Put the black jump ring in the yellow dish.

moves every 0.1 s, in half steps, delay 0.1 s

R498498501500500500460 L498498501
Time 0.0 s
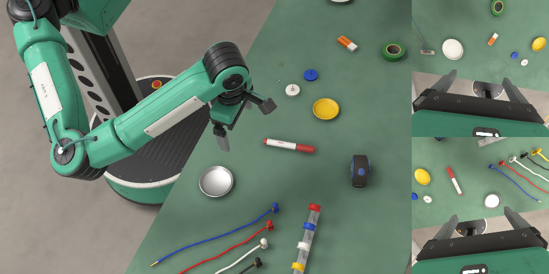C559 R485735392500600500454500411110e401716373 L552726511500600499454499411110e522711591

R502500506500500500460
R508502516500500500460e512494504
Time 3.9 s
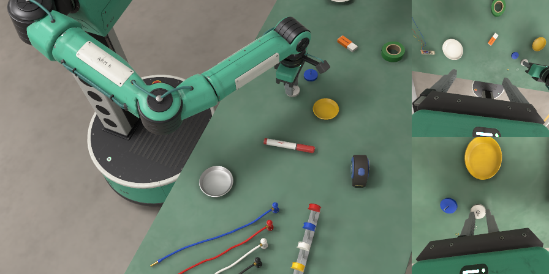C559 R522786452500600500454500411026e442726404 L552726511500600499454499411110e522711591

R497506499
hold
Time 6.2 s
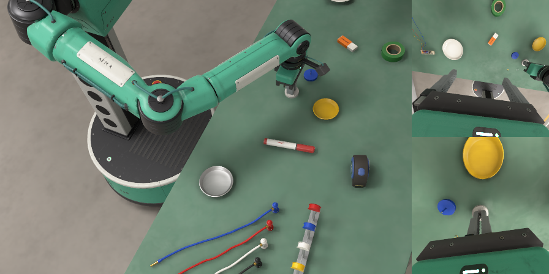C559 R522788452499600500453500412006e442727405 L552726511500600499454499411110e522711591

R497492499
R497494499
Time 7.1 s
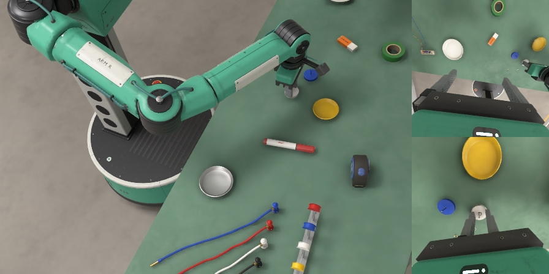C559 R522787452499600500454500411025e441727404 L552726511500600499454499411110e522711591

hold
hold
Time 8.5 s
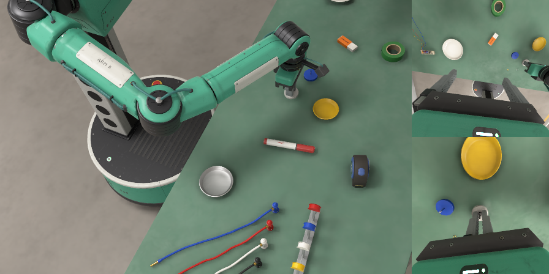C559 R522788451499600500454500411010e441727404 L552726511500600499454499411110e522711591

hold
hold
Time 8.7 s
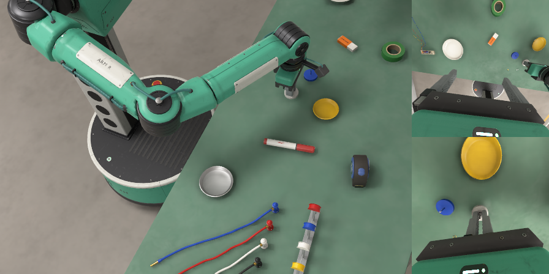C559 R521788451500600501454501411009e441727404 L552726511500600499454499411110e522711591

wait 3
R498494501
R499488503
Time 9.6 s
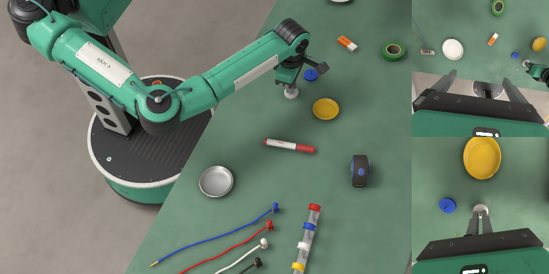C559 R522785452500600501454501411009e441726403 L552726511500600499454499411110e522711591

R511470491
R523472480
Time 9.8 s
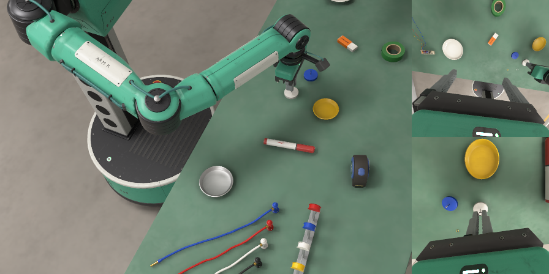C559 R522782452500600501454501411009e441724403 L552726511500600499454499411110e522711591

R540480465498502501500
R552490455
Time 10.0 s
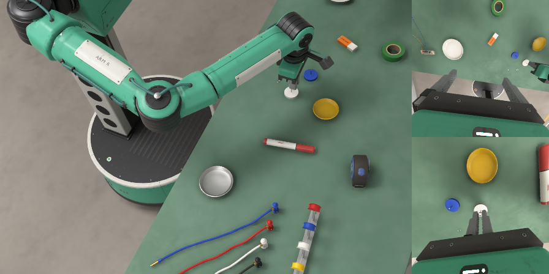C559 R525779450500600501454501411009e443722404 L552726511500600499454499411110e522711591

R557498452499500498500
R555502453
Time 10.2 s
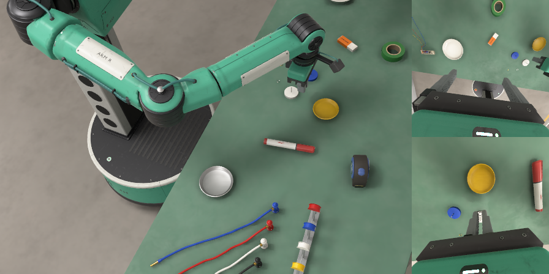C559 R531778445499600501453500411009e445720407 L552726511500600499454499411110e522711591

R547508458
R538512466
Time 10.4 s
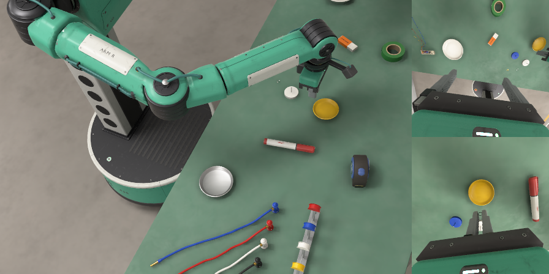C559 R536778441499600501454500411009e448719411 L552726511500600499454499411110e522711591

R529514475
R519514481497500499500
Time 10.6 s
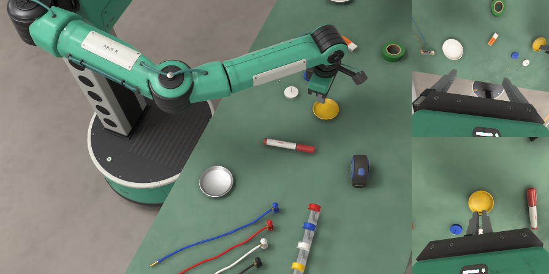C559 R542780436499600501454500411009e451719415 L552726511500600499454499411110e522711591

R510510489
R503504493
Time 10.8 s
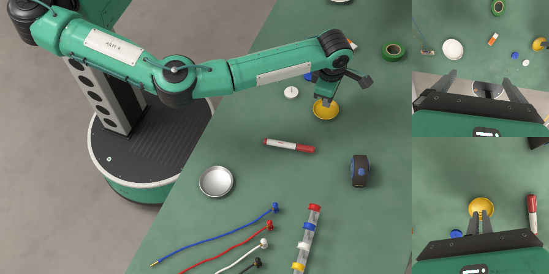C559 R545781434499600500454500411009e453719418 L552726511500600499454499411110e522711591

R499502498
R497500499
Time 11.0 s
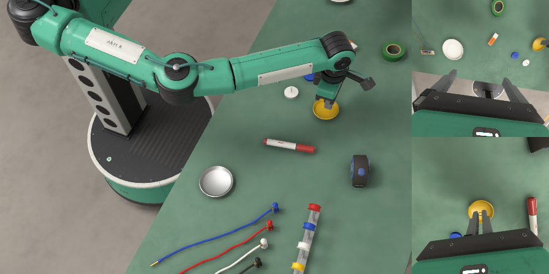C559 R545782433499600500454499411009e453719419 L552726511500600499454499411110e522711591

hold
hold
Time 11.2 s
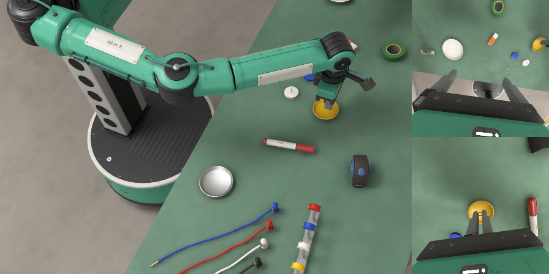C559 R546782433500600500454499411009e453719419 L552726511500600499454499411110e522711591

R490504504
R484510505
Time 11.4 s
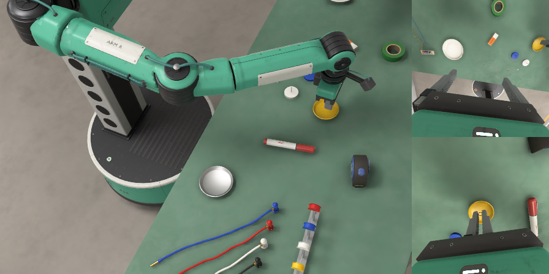C559 R546782433500600499454499411009e453719419 L552726511500600499454499411110e522711591

R486518504
R491524501502500499500
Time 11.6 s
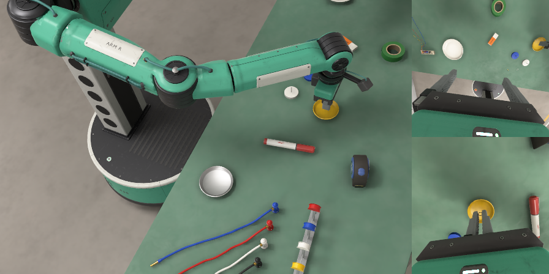C559 R544784434500600499454499411009e452720418 L552726511500600499454499411110e522711591

R496522500
R497514499
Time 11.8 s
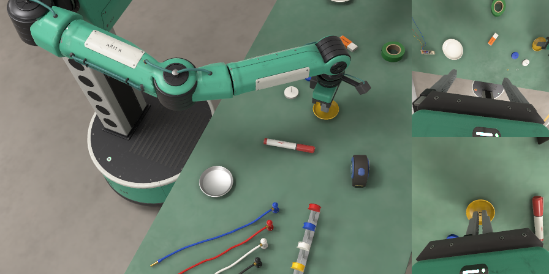C559 R544787434500600500454500411009e452722417 L552726511500600499454499411110e522711591

R496506500
R496502500
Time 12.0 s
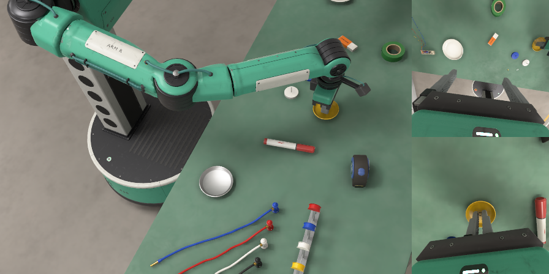C559 R544789434500600500454500411009e452723418 L552726511500600499454499411110e522711591

hold
hold
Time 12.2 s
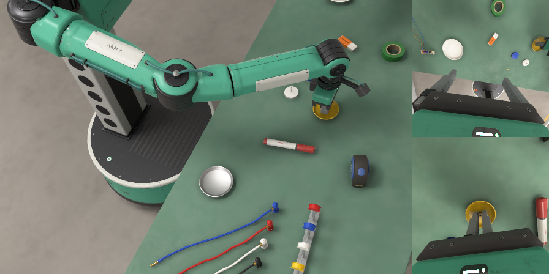C559 R544789434500600500454500411009e452723418 L552726511500600499454499411110e522711591

hold
R497498499499500498511
hold
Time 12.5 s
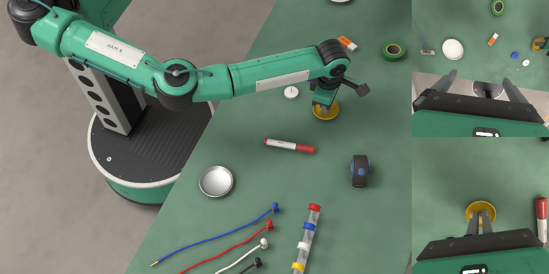C559 R544789434500600500454500411009e452723418 L552726511500600499454499411110e522711591

R496498498500500500500
hold
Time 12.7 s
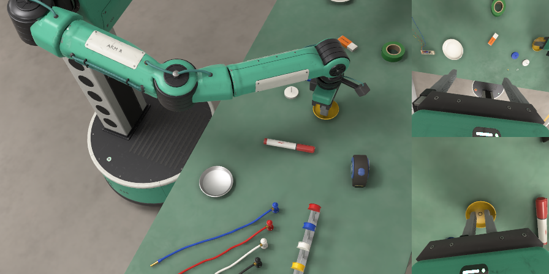C559 R544789434501600500454500411020e452723418 L552726511500600499454499411110e522711591

R496490500
R496480500
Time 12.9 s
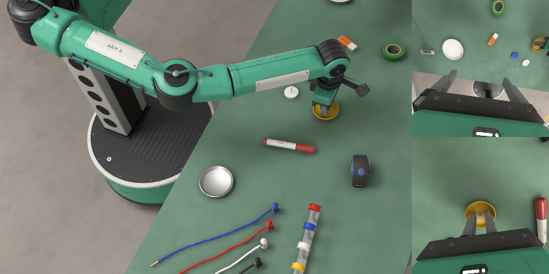C559 R544789434500600500454500411020e452723418 L552726511500600499454499411110e522711591

R497462499
R497440499
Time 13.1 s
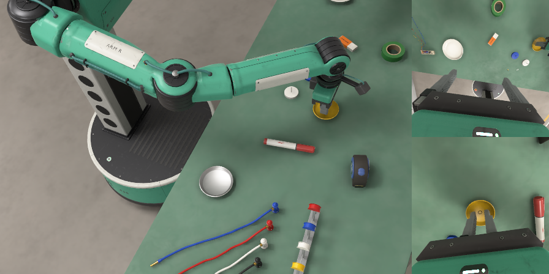C559 R544787434500600500454500411020e452722417 L552726511500600499454499411110e522711591

R497426499
R496422500
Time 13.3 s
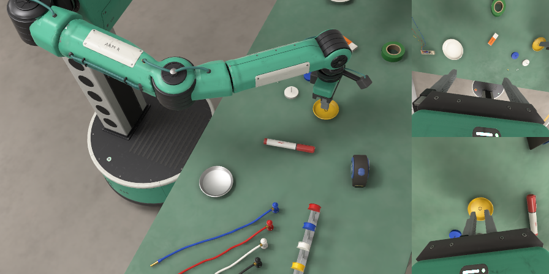C559 R544779434500600500454500411020e451719416 L552726511500600499454499411110e522711591

R496434500
R497454499
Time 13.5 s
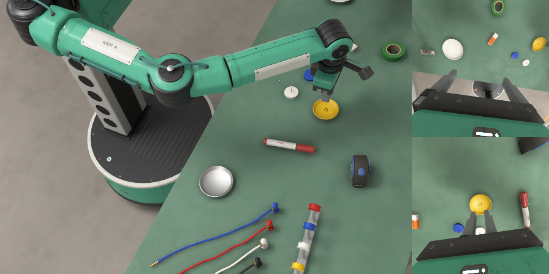C559 R544771434501600500454500411020e451715415 L552726511500600499454499411110e522711591

R497476499
R497490499
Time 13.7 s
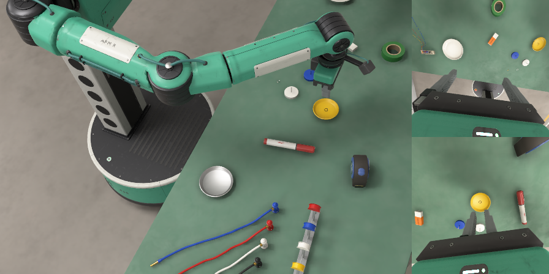C559 R544767434500600500454500411020e452712414 L552726511500600499454499411110e522711591

hold
hold
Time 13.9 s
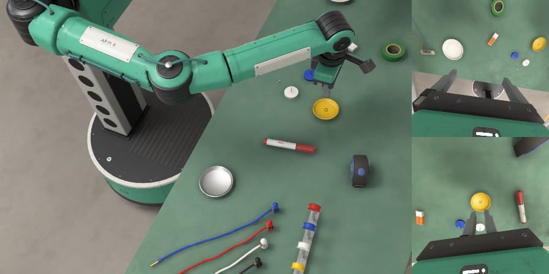C559 R544767434500600500454500411020e452712414 L552726511500600499454499411110e522711591

hold
hold
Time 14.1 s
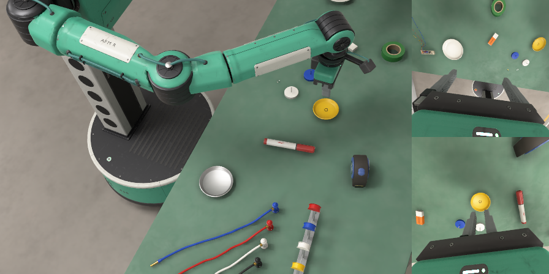C559 R544767434500600500454500411020e452712414 L552726511500600499454499411110e522711591

hold
hold
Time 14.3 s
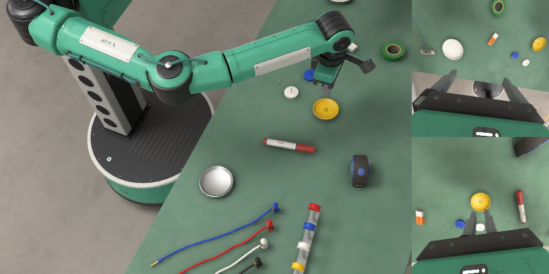C559 R544767434500600500454500411020e452712414 L552726511500600499454499411110e522711591

hold
hold
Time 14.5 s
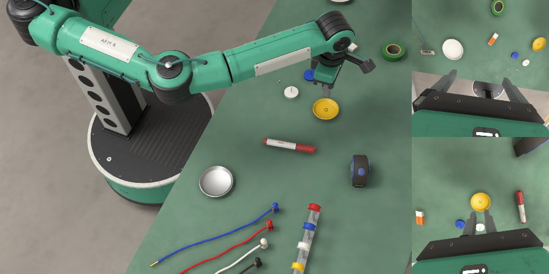C559 R544767434500600500454500411020e452712414 L552726511500600499454499411110e522711591

done
